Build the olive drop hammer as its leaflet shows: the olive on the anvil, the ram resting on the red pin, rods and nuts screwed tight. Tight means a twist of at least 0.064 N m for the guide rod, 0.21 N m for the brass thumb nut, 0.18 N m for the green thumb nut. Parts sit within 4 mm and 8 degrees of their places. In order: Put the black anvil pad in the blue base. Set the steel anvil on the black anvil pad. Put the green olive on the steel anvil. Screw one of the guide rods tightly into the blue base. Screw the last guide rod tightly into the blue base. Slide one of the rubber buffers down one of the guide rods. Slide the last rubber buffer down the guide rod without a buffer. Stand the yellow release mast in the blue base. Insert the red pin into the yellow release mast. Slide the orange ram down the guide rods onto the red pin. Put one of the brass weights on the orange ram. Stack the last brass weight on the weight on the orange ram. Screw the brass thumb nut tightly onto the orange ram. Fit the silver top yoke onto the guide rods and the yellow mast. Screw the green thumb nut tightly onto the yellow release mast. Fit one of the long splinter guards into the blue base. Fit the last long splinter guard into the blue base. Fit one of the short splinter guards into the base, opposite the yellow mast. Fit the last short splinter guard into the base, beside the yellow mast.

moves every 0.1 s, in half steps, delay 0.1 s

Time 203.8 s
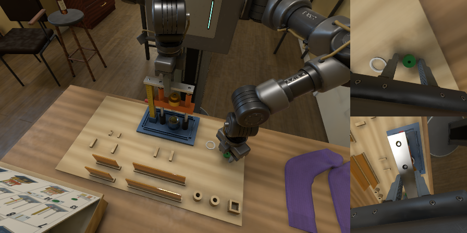C552 R498602360500600500528500596027e443513382 L553657326506600503548500412044e598552332

hold
R500500500
hold
R500500500
R500500500500500500511 L500500500500500500478
hold
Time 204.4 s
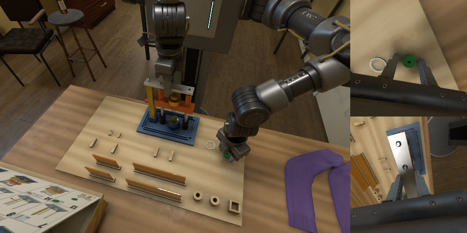C552 R498603360500600500528500596027e443514382 L553657326506600503548500412044e598552332

hold
hold
hold
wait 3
L500478500
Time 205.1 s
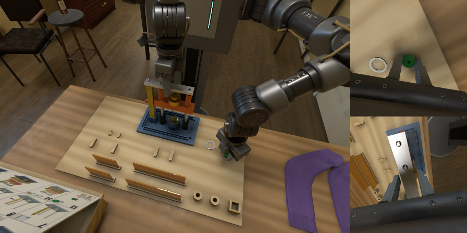C552 R498603360500600500528500596038e443514381 L553657326506600503548500412027e598552332

L500458500
L500448500
L501454502
L498470501
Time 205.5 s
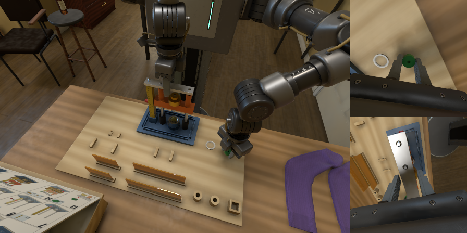C552 R498603360500600500528500596038e443514381 L553650326506600503548500412027e599546334

hold
L500500500
hold
hold
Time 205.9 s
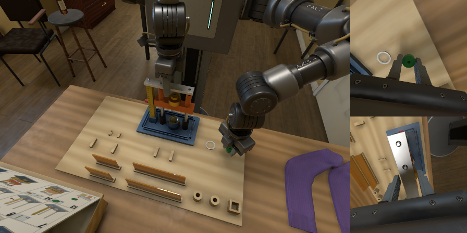C552 R498603360500600500528500596038e443514381 L553647326506600503548500412027e599545334

hold
R498472501 L491480509500480500500
R497444500500496500500 L480456517500458500500
R489438488500474507500 L465426527500432500500
